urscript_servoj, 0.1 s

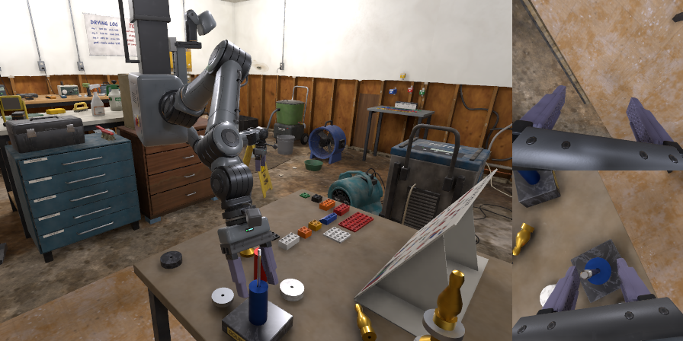R joints -23 125 -98 84 31 8 12, 5 -897 915, 4 -49 -87, -100 -8 0, 58. L joints 33 -2 -7 69 14 -101 128, 607 205 724, 1 -1 -100, -71 -70 0, 94. Torso joints 397. Base. Camera -221 -1316 1323, 44 83 -34, 89 -46 1
servoj([-0.3947, 2.1862, -1.7170, 1.4713, 0.5353, 0.1381, 0.2051]) # right
rq_move(97) # right
servoj([0.5683, -0.0289, -0.1255, 1.2043, 0.2427, -1.7701, 2.2325]) # left
rq_move(0) # left
set_torso([0.397])
set_base([0.000, 0.000, 0.0000])

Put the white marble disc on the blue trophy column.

servoj([-0.4104, 2.2672, -1.6657, 1.5372, 0.4451, 0.1942, 0.3277]) # right
rq_move(27) # right
set_base([0.000, 0.000, 0.0001])
